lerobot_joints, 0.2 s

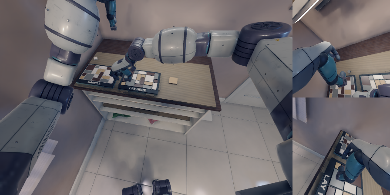R joints 107 31 -100 96 82 -40 -2, 715 61 66, -1 -1 -100, 38 92 -1, 18, tips 24 31 133, 26 85 135, 9 54 93. L joints 85 13 -32 95 23 -107 34, 838 48 336, 0 0 -100, -100 0 0, 33, tips 23 -22 138, 24 -95 140, 9 -54 93. Torso joints 451. Base. Camera 200 -11 615, 54 -9 -84, -16 -99 0
{"right_j1.pos": 106.7, "right_j2.pos": 31.4, "right_j3.pos": -99.7, "right_j4.pos": 96.0, "right_j5.pos": 81.7, "right_j6.pos": -40.0, "right_j7.pos": -1.8, "right_grip.pos": 15, "right_thumb_x.pos": 24.2, "right_thumb_y.pos": 31.3, "right_thumb_z.pos": 133.0, "right_index_x.pos": 25.7, "right_index_y.pos": 84.9, "right_index_z.pos": 135.5, "right_middle_x.pos": 8.5, "right_middle_y.pos": 54.2, "right_middle_z.pos": 92.7, "left_j1.pos": 85.2, "left_j2.pos": 12.6, "left_j3.pos": -31.6, "left_j4.pos": 95.3, "left_j5.pos": 22.8, "left_j6.pos": -107.2, "left_j7.pos": 33.8, "left_grip.pos": 27, "left_thumb_x.pos": 23.3, "left_thumb_y.pos": -21.5, "left_thumb_z.pos": 138.4, "left_index_x.pos": 23.9, "left_index_y.pos": -94.7, "left_index_z.pos": 139.7, "left_middle_x.pos": 8.6, "left_middle_y.pos": -54.3, "left_middle_z.pos": 92.9, "t1.pos": 451.2, "forward.pos": 0.0, "left.pos": 0.0, "turn_left.pos": 0.0}

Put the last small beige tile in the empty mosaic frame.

{"right_j1.pos": 110.4, "right_j2.pos": 33.8, "right_j3.pos": -99.6, "right_j4.pos": 99.7, "right_j5.pos": 75.8, "right_j6.pos": -42.3, "right_j7.pos": 12.4, "right_grip.pos": 26, "right_thumb_x.pos": 21.7, "right_thumb_y.pos": 20.6, "right_thumb_z.pos": 138.6, "right_index_x.pos": 23.1, "right_index_y.pos": 95.6, "right_index_z.pos": 140.0, "right_middle_x.pos": 8.5, "right_middle_y.pos": 54.4, "right_middle_z.pos": 92.2, "left_j1.pos": 85.4, "left_j2.pos": 12.5, "left_j3.pos": -31.7, "left_j4.pos": 95.3, "left_j5.pos": 22.8, "left_j6.pos": -107.3, "left_j7.pos": 33.8, "left_grip.pos": 28, "left_thumb_x.pos": 23.1, "left_thumb_y.pos": -21.6, "left_thumb_z.pos": 138.2, "left_index_x.pos": 24.0, "left_index_y.pos": -94.3, "left_index_z.pos": 139.7, "left_middle_x.pos": 8.6, "left_middle_y.pos": -54.3, "left_middle_z.pos": 93.0, "t1.pos": 450.2, "forward.pos": 0.0, "left.pos": 0.0, "turn_left.pos": 0.0}
